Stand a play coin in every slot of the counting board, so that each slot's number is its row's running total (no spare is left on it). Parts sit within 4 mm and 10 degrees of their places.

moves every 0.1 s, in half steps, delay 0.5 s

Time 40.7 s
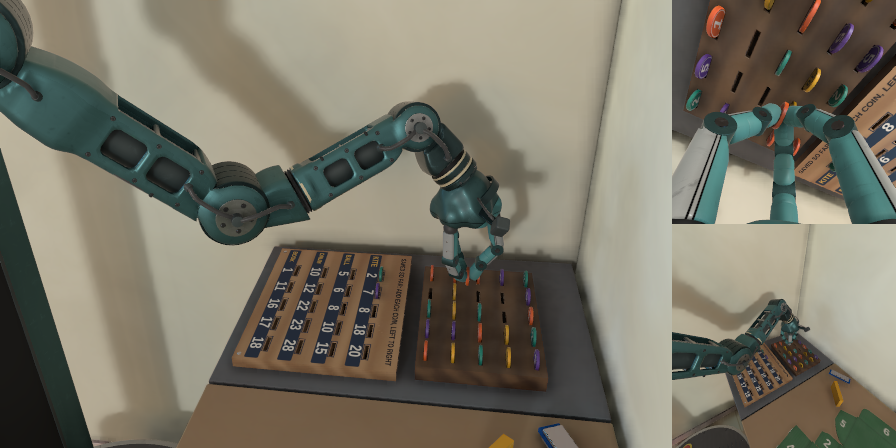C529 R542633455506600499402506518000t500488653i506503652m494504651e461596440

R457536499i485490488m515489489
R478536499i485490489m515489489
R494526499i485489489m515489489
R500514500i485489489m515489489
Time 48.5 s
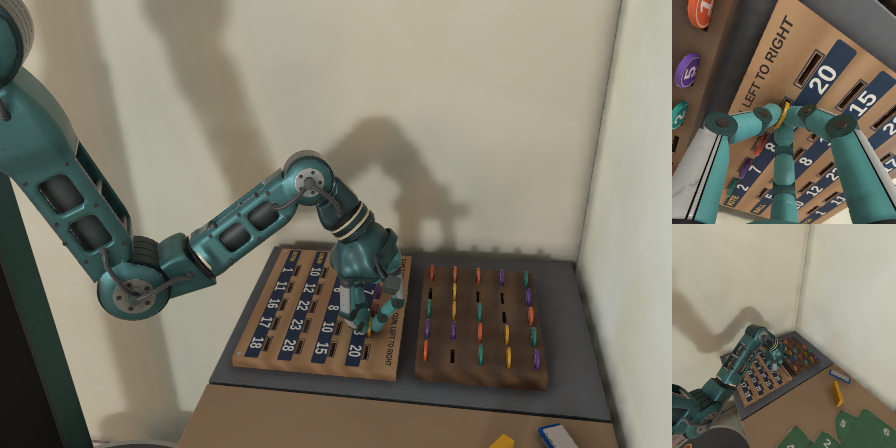C529 R507645442502600499402502518001t500489653i506504651m494504651e430615430

Rt500499500i501500500m499500500
Rt500499500
Rt500498500i501501500m499501500
R500498500t500498499i502501499m498501499
R500492500t500495500i506503500m494504500
R500482500t500493499i509505500m491505500
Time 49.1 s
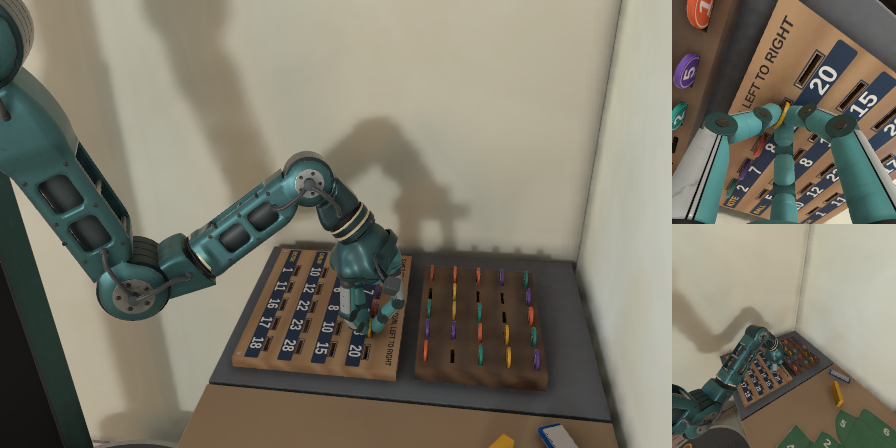C529 R507646442502600500402502518001t500488653i507504651m494504652e430615430

R503470499t500496499i507504501m492504501
R511462494t500498500
R523460486i502501501m498501501
R547470473
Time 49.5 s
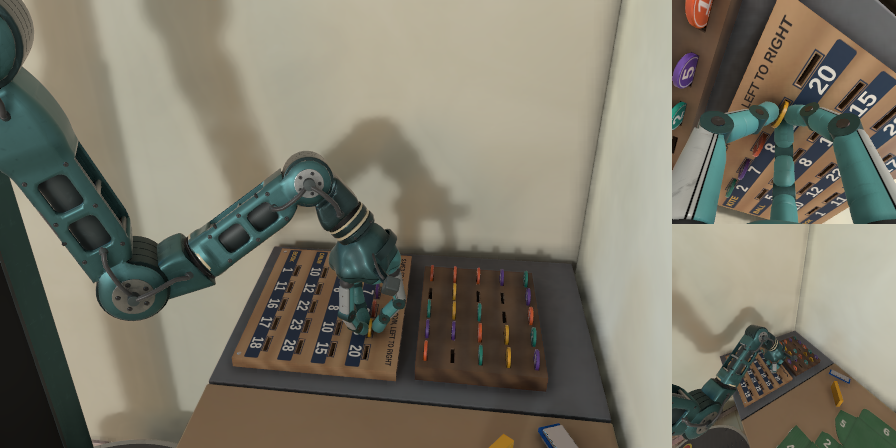C529 R507645442502600499402502518007t500485653i509505651m492505651e430615430

R569484463t500501500
R583492456501500503500
R586496453
R586500453
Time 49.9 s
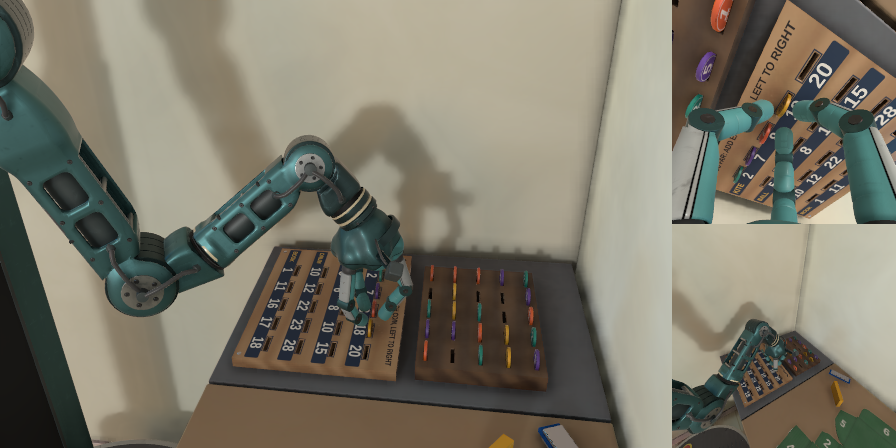C529 R509638441503600500402503517022t500480652i516509652m484510652e433614430

R580500457500500500500
R567502462
R554504471
R534510482
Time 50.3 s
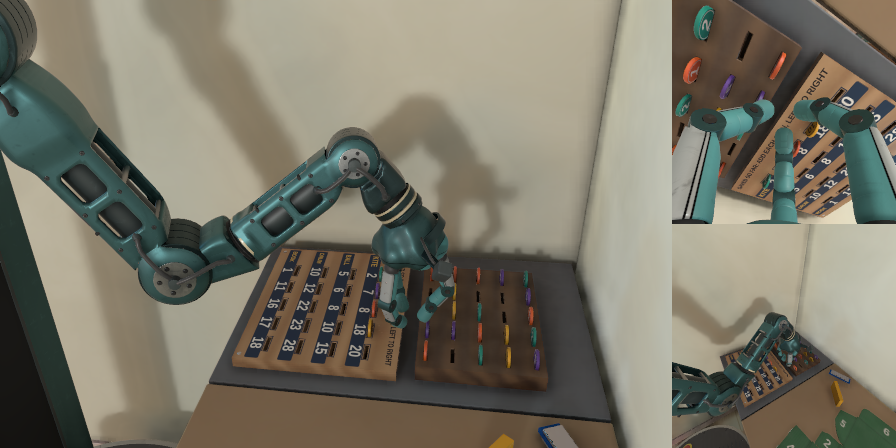C529 R524635433501600500402501518022t500480653i517510652m483510652e445608429

R517510490
R507506494
R503502499500500500500
hold
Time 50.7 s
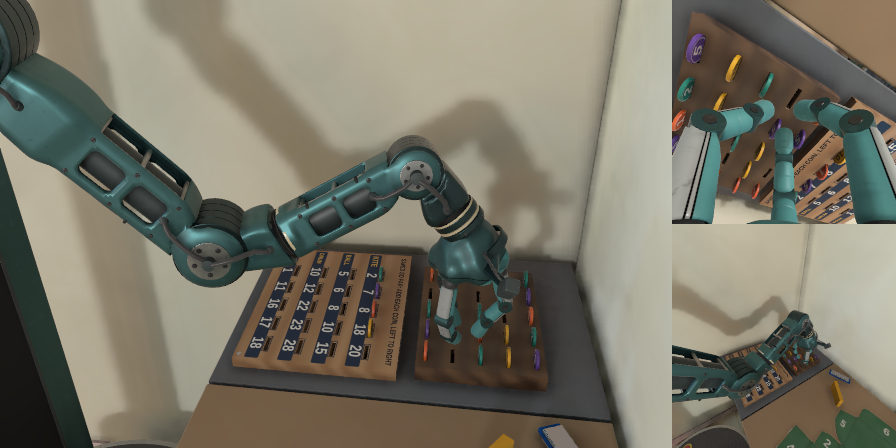C529 R540636424500600500402500518022t500480653i517510652m483510652e459600425

hold
R500514500
R500528500t500503500i498499500m502499500
R500530500t500505500i496498500m504498500
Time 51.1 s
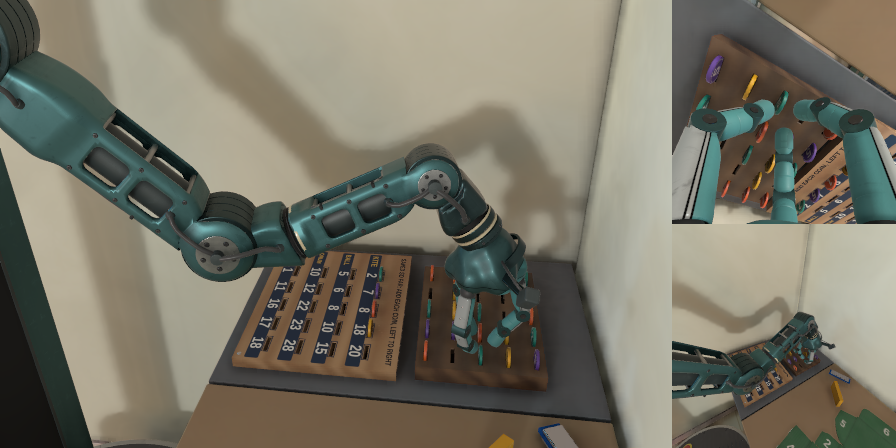C529 R544637422500600500402500517022t500480653i517510652m483510652e462597424

R500520500t500505500m504497500
R500510500t500506500i496498500m504497500
Rt500505500i496498500m505497500
Rt500505500i496498500m505497500
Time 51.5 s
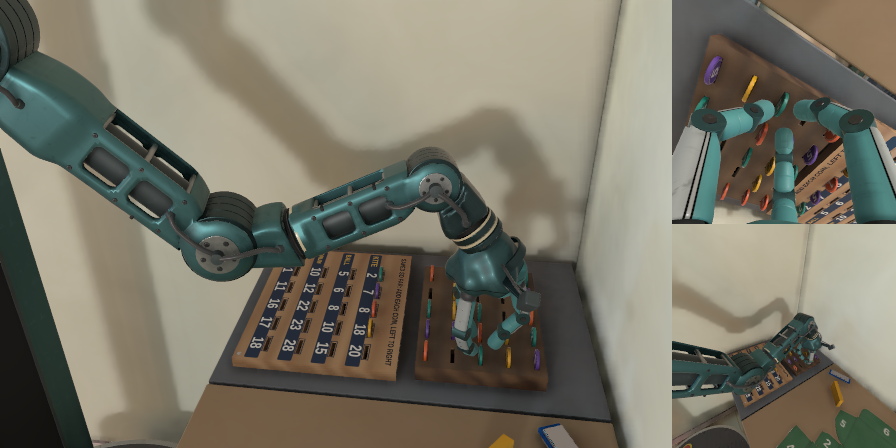C529 R544639422500600500402500517022t500481653i517510652m483510652e462597424

Rt500501500i495497500m503499500
R500494500t500505497i496498497m504497497
R500486500t500510494i490494493m511494493
R500478500t500516491i484491488m517490488
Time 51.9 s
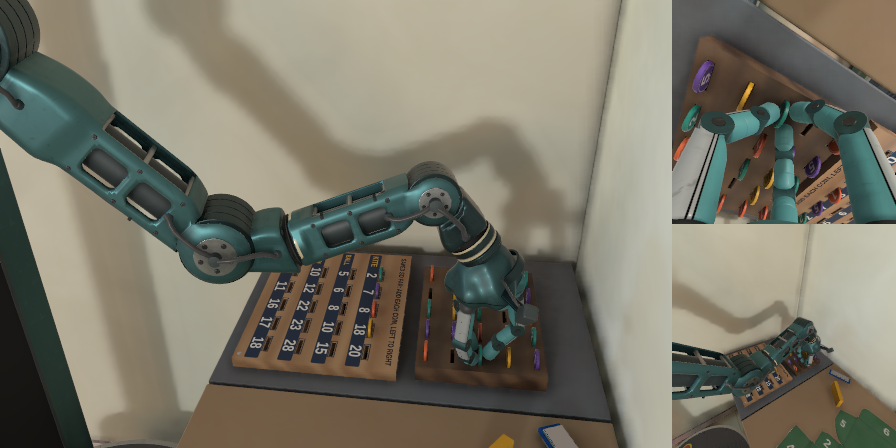C529 R544643422500600500402500517011t500487653i513507652m487507653e462598424

R497472501t500516491i484491489m516490489
R483468504t500517491i487492492m514492491
R466466507t500516491i488493492m513492491
R441476511
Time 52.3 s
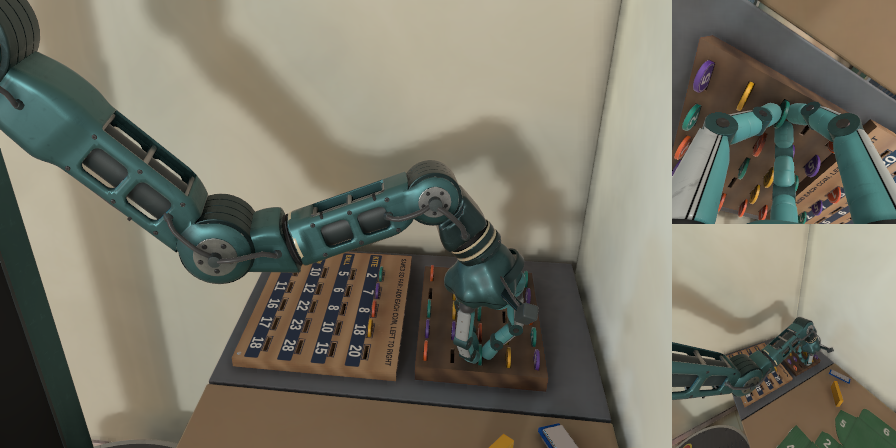C529 R544643422500600500402500517007t500488653i510506653m490506653e462598424

R418488517501500498500
R406496520499500497500
R402500520t500517491i489492493m512492492
R402506520i489492493m512492492
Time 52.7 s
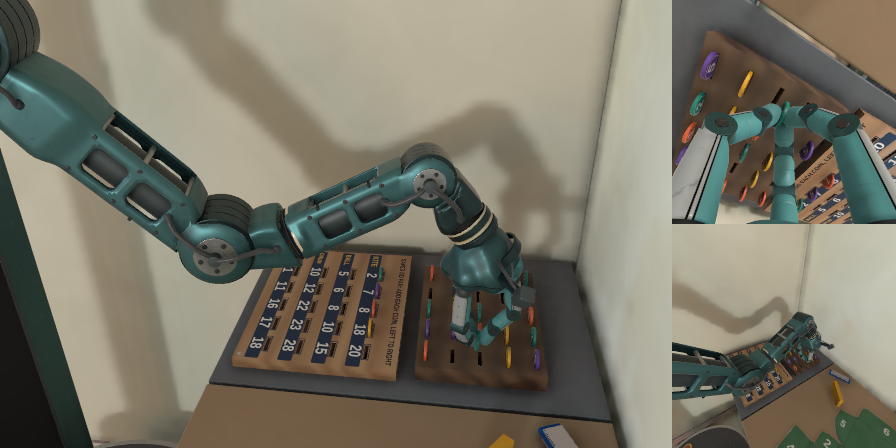C529 R541636423500600500402500517001t500489653i506504650m494504650e461598424

R409512519500500500500i489492493m511492492
R431526513i489492493m511492492
R455538509t500517490i490492493m511491492
R478536506i490491493m511491492
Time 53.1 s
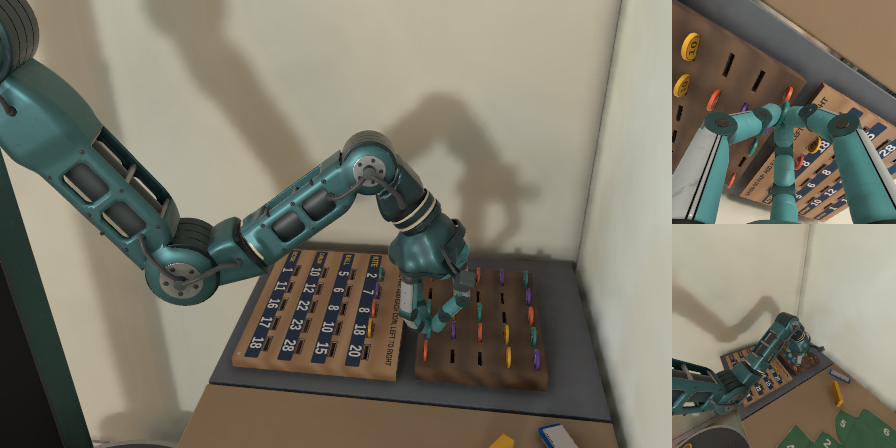C529 R524633426502600500402502517001t500489653i507504650m494504650e449606426

R495526502i490491493m511491492
R500514500i490491493m511491492
Ri490491493m511491492
Rt500518490i491491493m510491492
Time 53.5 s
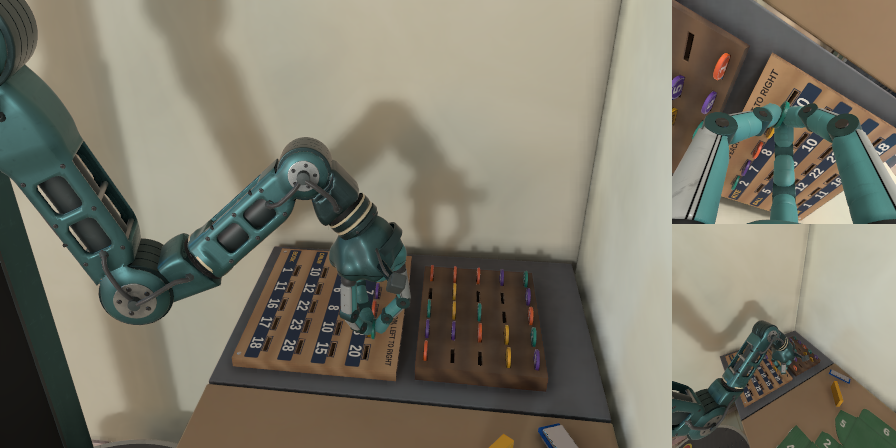C529 R507637429503600500402503517001t500489653i507504650m494504650e433614426

Ri491491493m510491492
R500502500i491490493m510491492
R500508500i491490493m510490493
R500514500i491490493m510490493
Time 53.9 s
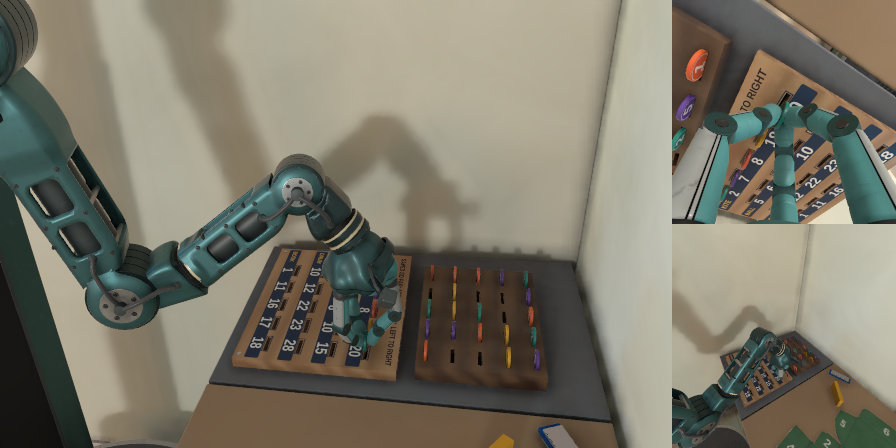C529 R505642430502600500402502517001t500489653i507504650m494504650e428615426

R500516500i491490493m510490492
R500516500i492490493m510490492
Ri492490493m510490492
Rt500518489i492490493m509490492
Ri492490493m509490492
Ri492490494m509490493
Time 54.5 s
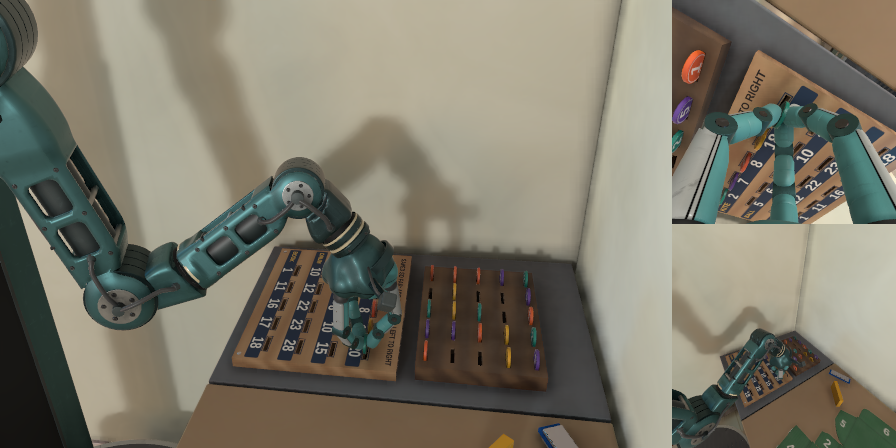C529 R505643430502600500402502517001t500489653i507504650m494504650e428616426

Rt500514492i494493495m507492495
R500502500t500505498i498497499m502497499
Rt500499500i501500500m499500500
R500502500t500499500i501501500m499501500
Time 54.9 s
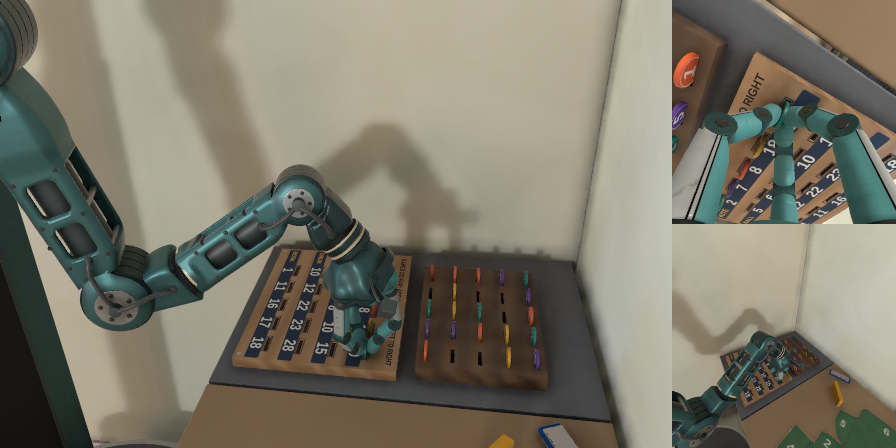C529 R505645430502600500402502517001t500489653i507504650m494504650e427616426

Rt500499500i502501500m498501500
R500498500t500498500i502501500m498501500
R500492500t500494499i506503500m494503500
R500480500t500493499i508505501m492505501
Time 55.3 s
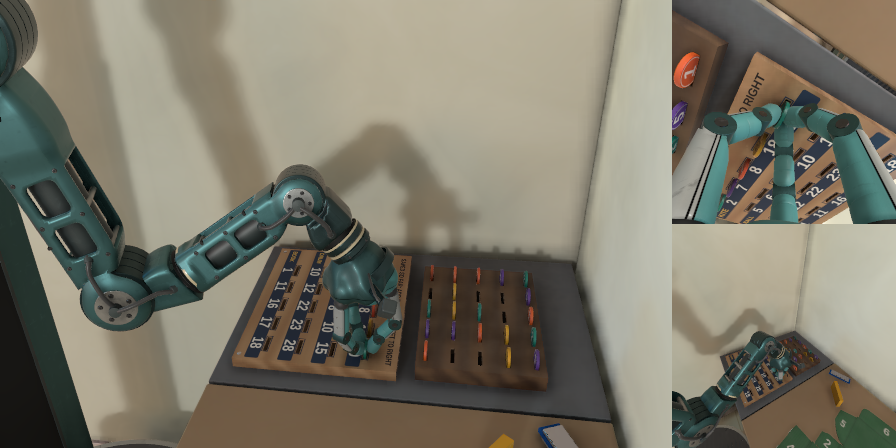C529 R505645430502600500402502517001t500488653i507504650m493504651e427616426

R502470501t500496500
R510462507t500499500i504502501
R524456515501500498500i502501501m498501501
R547466532502500496500
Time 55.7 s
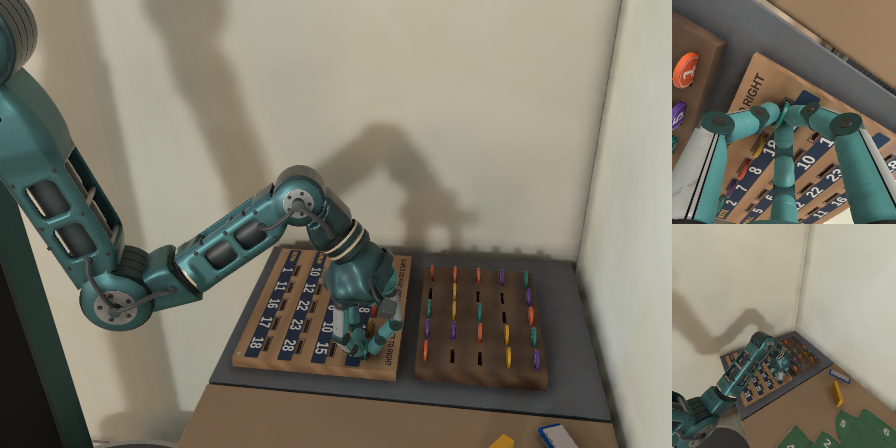C529 R505645430502600500402502517006t500485653i509505650m492505651e427616426

R569482546503500497500
R582494556503500497500
R585498559504500495500
R586498558
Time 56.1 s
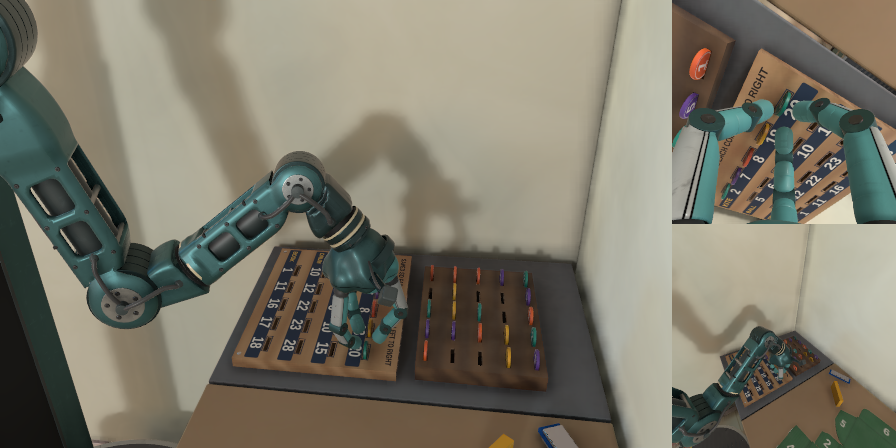C529 R506640430503600500402503517021t500480653i516509651m484509652e430615426

R586498558502502495500
R588500558503500493500
R588500558505500493500
R586500558504500495500
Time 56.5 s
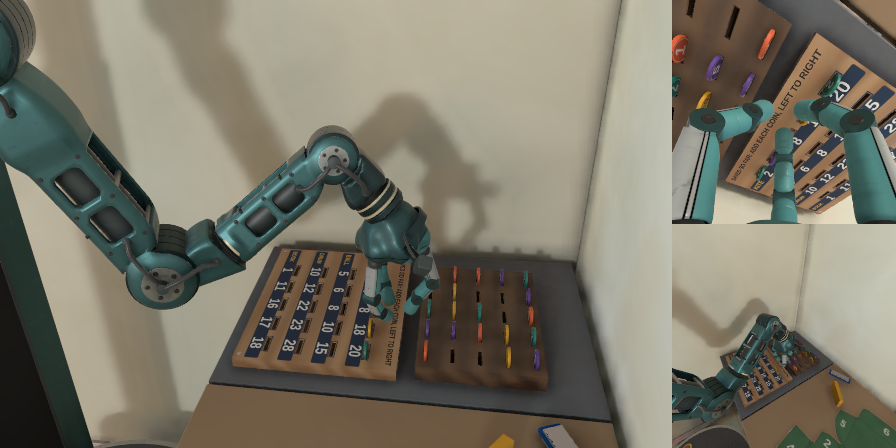C529 R519635439504600501402504517022t500480652i517510652m483510652e443610430

R581500555502500495500
R571502547503500493500
R557504538
R538510523
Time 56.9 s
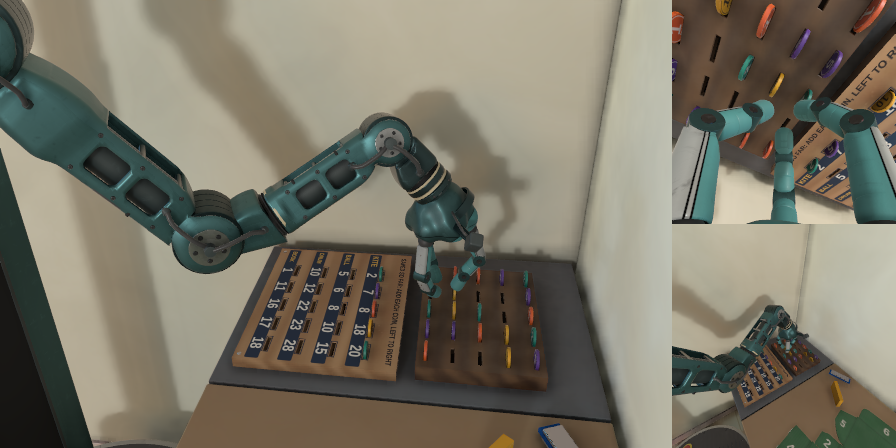C529 R538635452507600503402507518022t500480652i517510652m483510652e456600437

R520510513
R508508506
R504502502501500498500
hold
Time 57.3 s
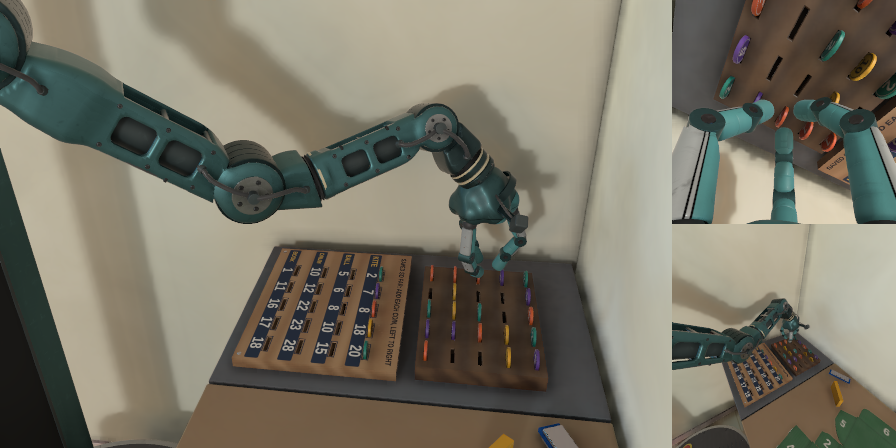C529 R555635464510599506402509518022t500480652i517510652m483510652e469586444

hold
R500518500
R501534498t500502500i499499500m502499500
R501532498t500505500i497498500m504498500
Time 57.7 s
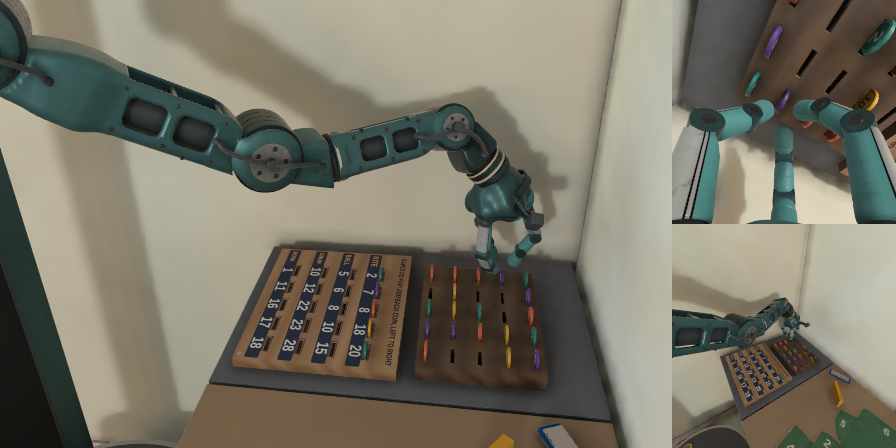C529 R561636468511599506402510518022t500480652i517510652m483510652e474578446

R501520498m504498500
R500510500t500505500i497498500m504497500
Rt500505500i497498500m504497500
Rt500505500i497498500m504497500
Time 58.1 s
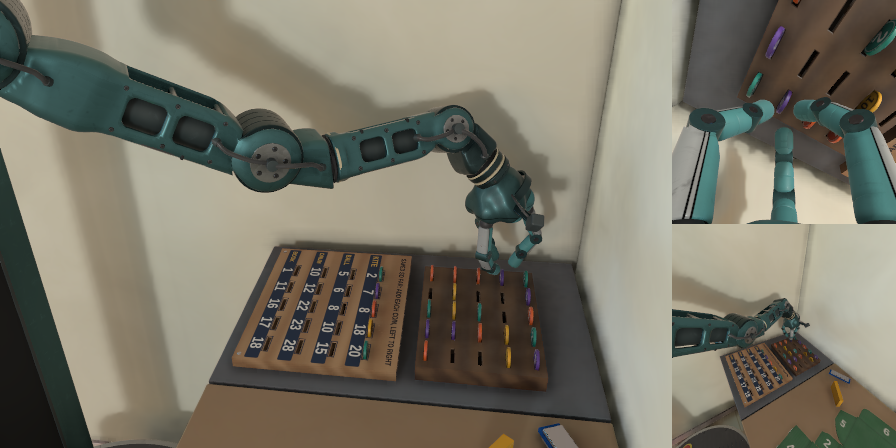C529 R561638468512599506402510518022t500480652i517510652m483510652e474578446

R502498501t500505500i496498500m505497500
R500494500t500499500m501500500
R500486500t500502499i499500500m503498499
R498480499t500508496i493496496m509495495
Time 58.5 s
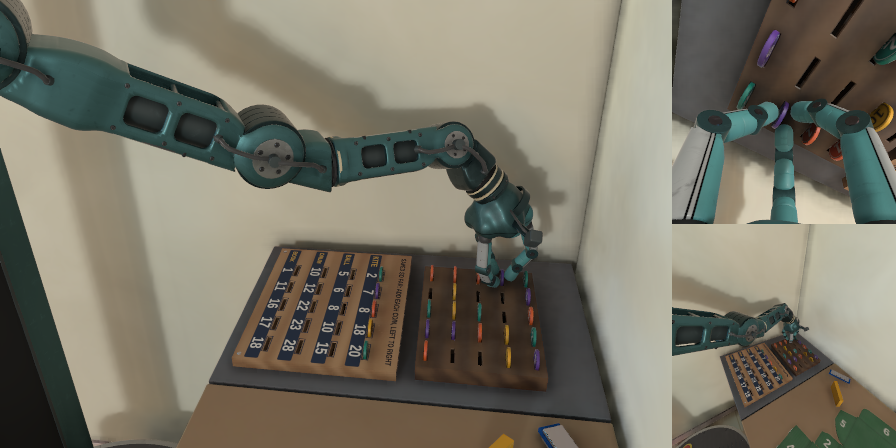C529 R561643467512599506402510518014t500485652i514508652m487508653e475577446

R497472501t500514493i487492492m516491490
R486468502t500517491i483490488m518489487
R466466507499500502500i486492491m516491489
R440476513498500504500i489493492m514491490
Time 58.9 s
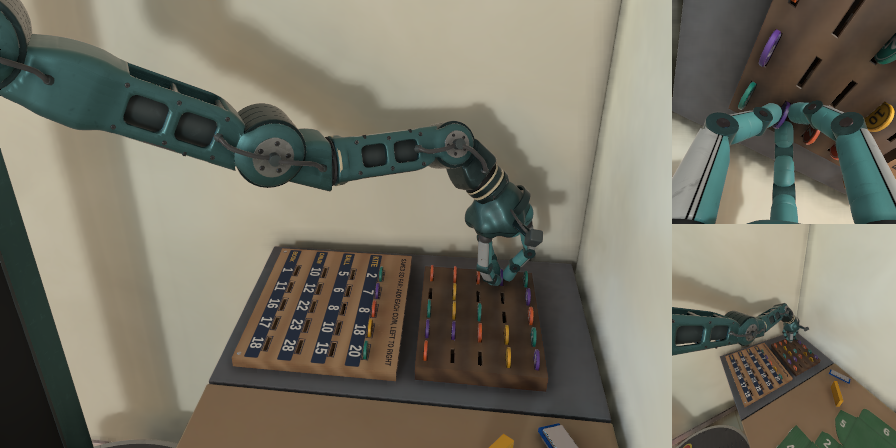C529 R561642467512599506402510518008t500488653i511507653m490506654e475577446

R420488517498500504500i489493493m513491491
R407498518496500505500i489492493m513491491
R404500519495500507500i489492493m513491491
R402500520i490492493m513490491
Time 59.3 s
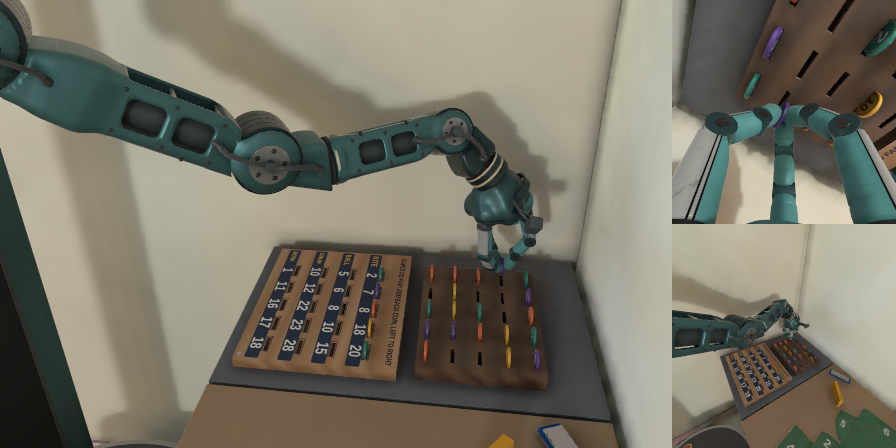C529 R560637468512599506402511518001t500489653i507504650m494504651e473580446

R402500520498500505500i490492493m513490491
R402502520495500507500i490492493m513490491
R403502521495500507500t500517490i490491492m512490490
R404506519495500507500i490491492m512489490
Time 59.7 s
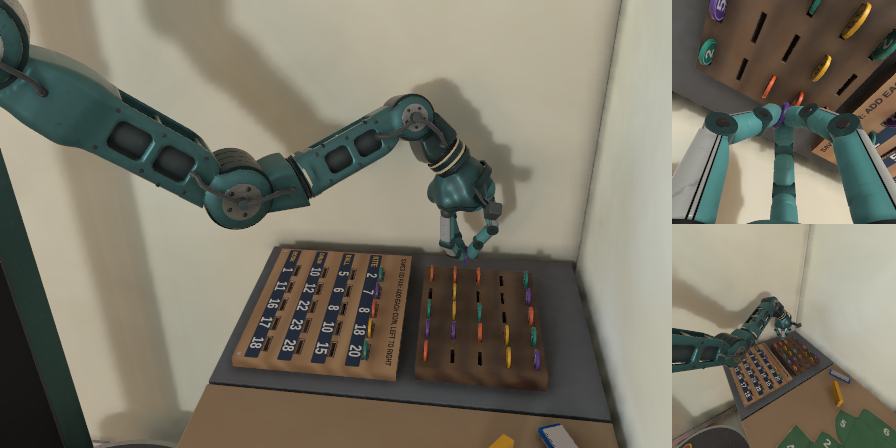C529 R544633471510599505402509518001t500489653i507504650m494504651e462593447

R411512518i491491493m512489491
R434524515498500505500i491491493m512489491
R458536510i491491493m511489491
R481534505i491490493m511489491
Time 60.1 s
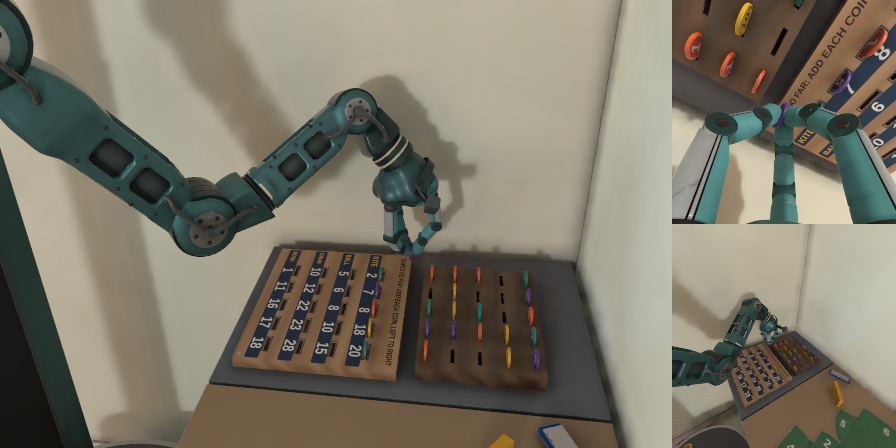C529 R523633475507600503402506518001t500489653i507504650m494504651e448603447

R493526501i491490493m511488491
R498514499i492490493m511488491
Ri492490493m511488491
R500500500t500518490i492490493m510488491
